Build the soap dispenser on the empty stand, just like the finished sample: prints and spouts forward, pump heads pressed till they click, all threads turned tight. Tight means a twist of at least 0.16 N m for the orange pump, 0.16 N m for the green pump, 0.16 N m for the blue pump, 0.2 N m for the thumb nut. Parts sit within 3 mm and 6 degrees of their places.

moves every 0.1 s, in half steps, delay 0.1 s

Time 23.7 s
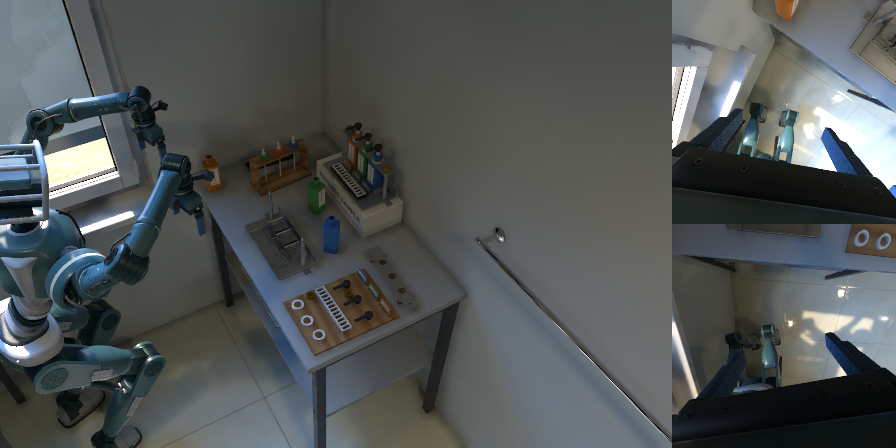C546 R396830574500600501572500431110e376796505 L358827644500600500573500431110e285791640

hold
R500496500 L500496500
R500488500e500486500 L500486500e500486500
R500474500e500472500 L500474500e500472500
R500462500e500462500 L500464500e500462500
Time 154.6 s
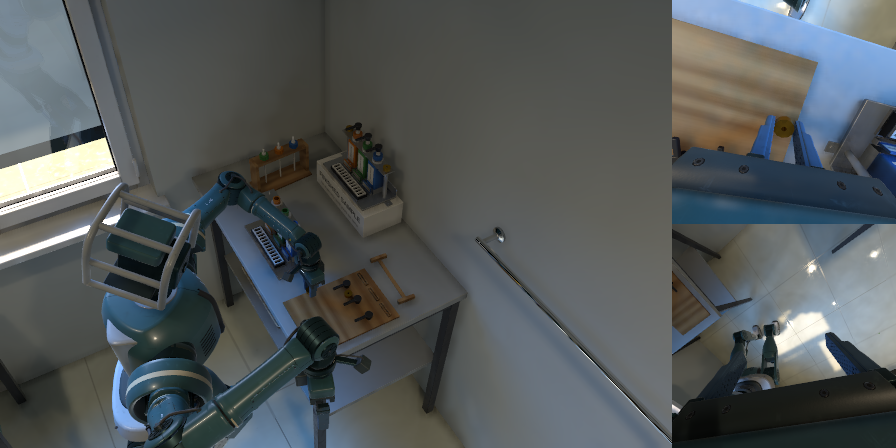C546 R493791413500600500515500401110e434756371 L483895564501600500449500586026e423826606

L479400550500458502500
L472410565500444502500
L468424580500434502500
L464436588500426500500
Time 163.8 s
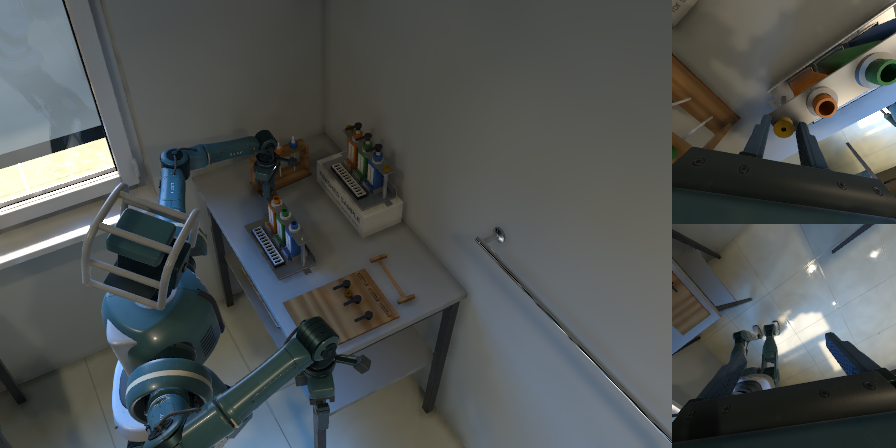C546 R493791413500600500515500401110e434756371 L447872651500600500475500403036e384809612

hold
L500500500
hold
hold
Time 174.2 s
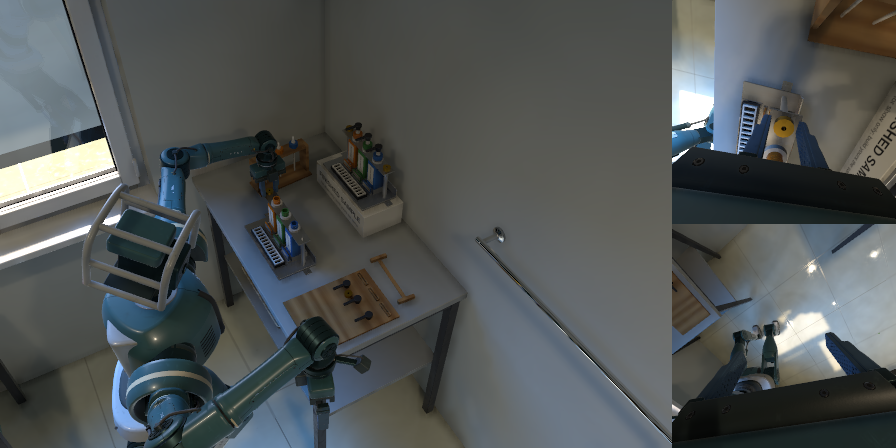C546 R493791413500600500515500401110e434757371 L447872651500600500574500568036e384808612

L500500500502384500500
L500500500502384500500
L500500500500384500500
L500500500500384498500
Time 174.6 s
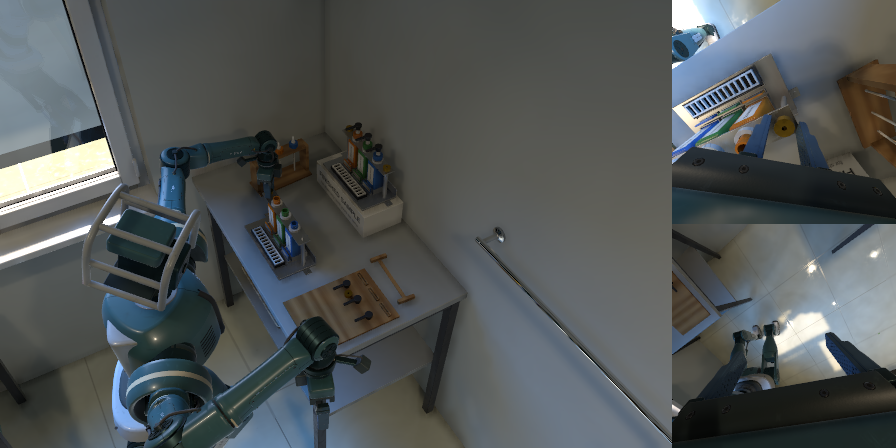C546 R493791413500600500515500401110e434757371 L447872651500600500495500600036e384808612

L500500500502384500500
L500500500502382500500
L500500500500382500500
L500500500500384500500
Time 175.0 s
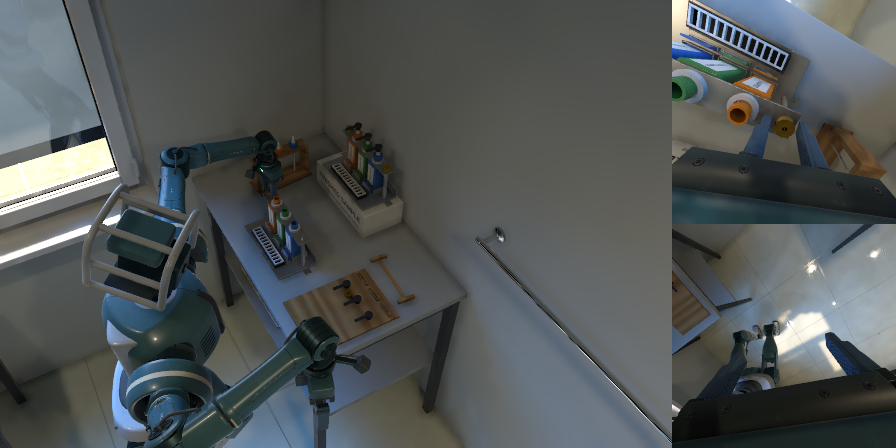C546 R493791413500600500515500401110e434757371 L447872651500600500427500568036e384808612

L500500500500384500500
L500500500502384500500
L500500500502384500500
L500500500500382500500
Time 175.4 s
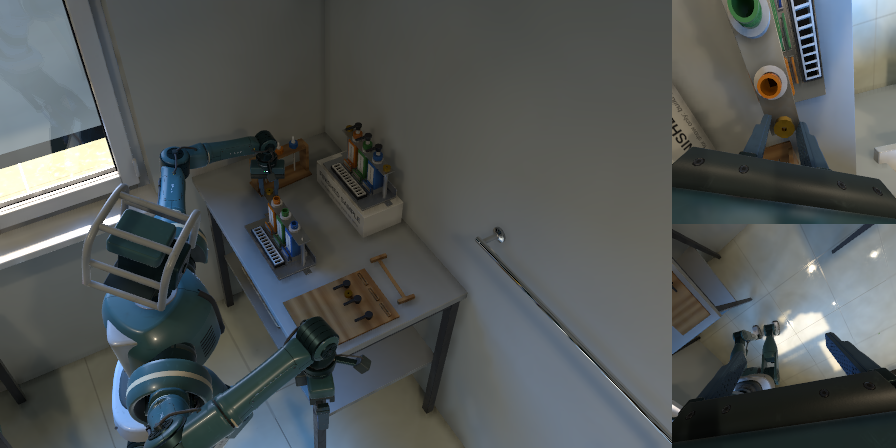C546 R493791413500600500515500401110e434757371 L447872651500600500401500488036e384807612

L500500500500382500500
L500500500500384500500
L500500500500388500500
L500500500502408500500
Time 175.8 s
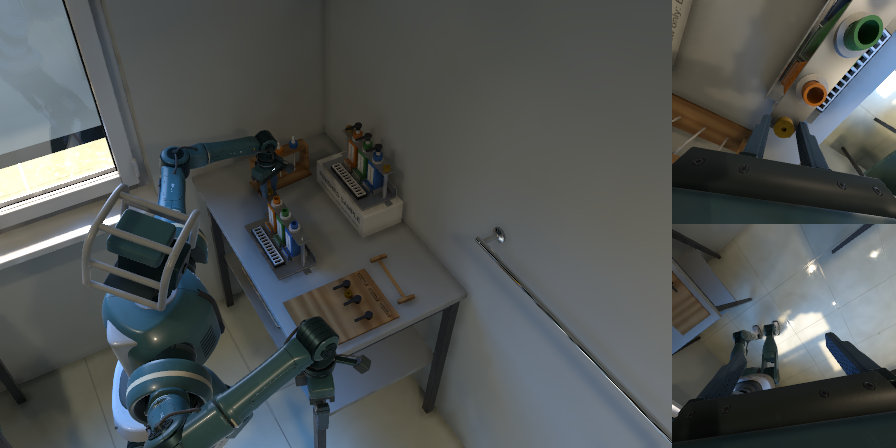C546 R493791413500600500515500401110e434757371 L447872651500600500455500411036e384807612

L500500500502434500478
L500500500500464500500
hold
hold
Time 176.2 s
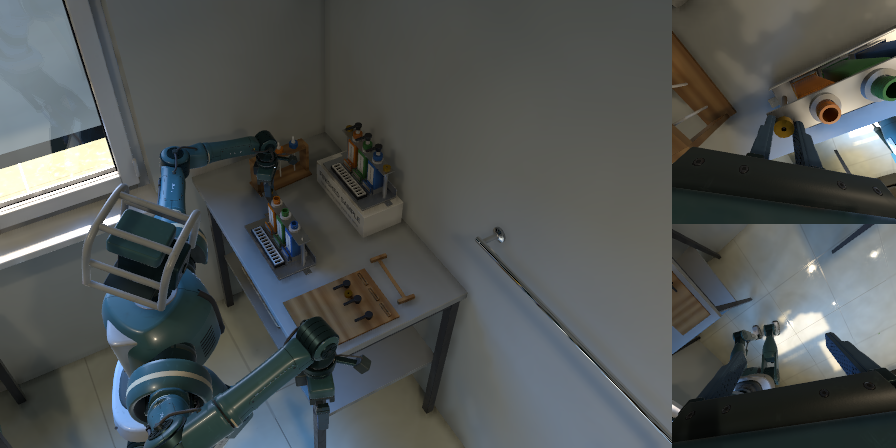C546 R493791413500600500515500401110e434757371 L447872651500600500485500401026e384807612

L500500500500500500500
hold
hold
L500500500500524500500
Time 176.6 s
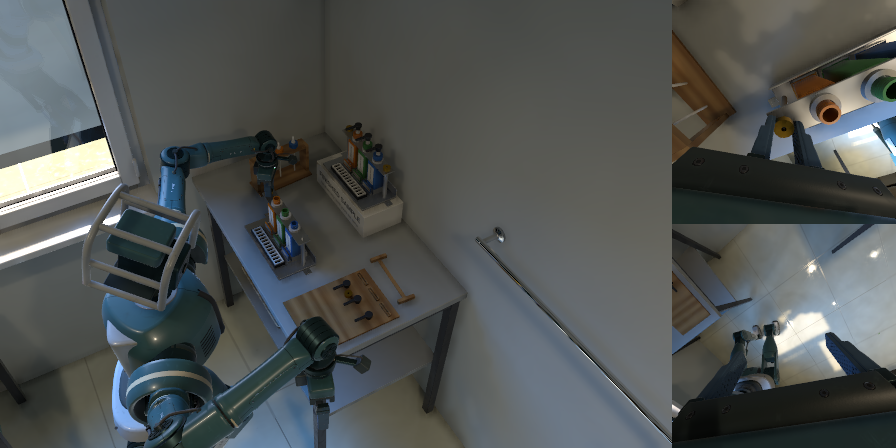C546 R493791413500600500515500401110e434757371 L447872651500600500485500401025e384807612

L500500500500552500500
L500500500500582500500
L500500500498604500500
L500500500498616500500
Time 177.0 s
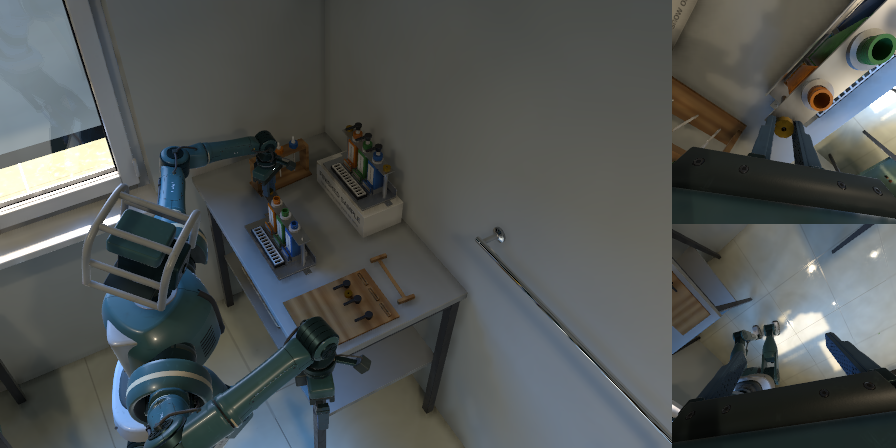C546 R493791413500600500515500401110e434757371 L447872651500600500434500425024e384807612

L500500500498618500500
L500500500500616500500
L500500500500616500500
L500500500500616500500
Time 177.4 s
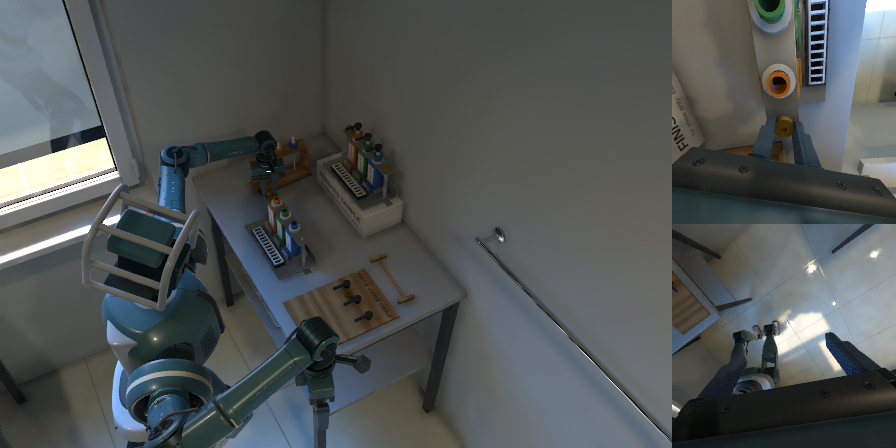C546 R493791413500600500515500401110e434757371 L447872651500600500400500503024e384806612

L502500500500618500500
L502500500500618502500
L502500500500618502500
L502500500500616500500
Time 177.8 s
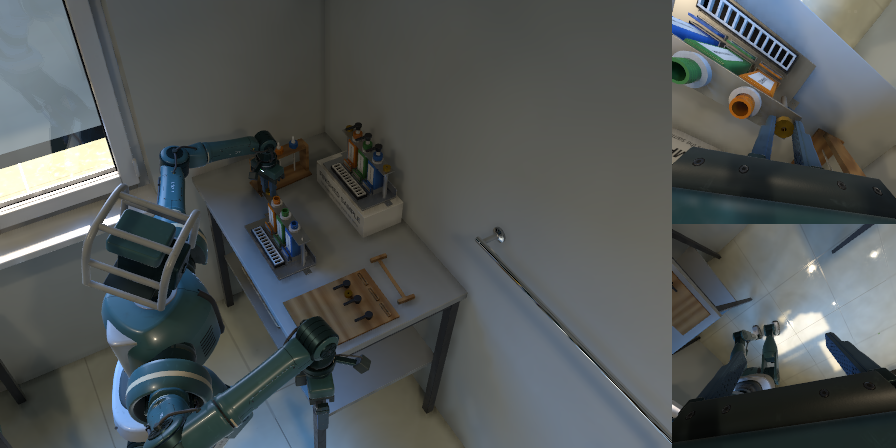C546 R493791413500600500515500401110e434757371 L447873651500600500430500572024e384806612

L502500500500618500500
L502500500500618500500
L502500500500616500500
L502500500500616502500
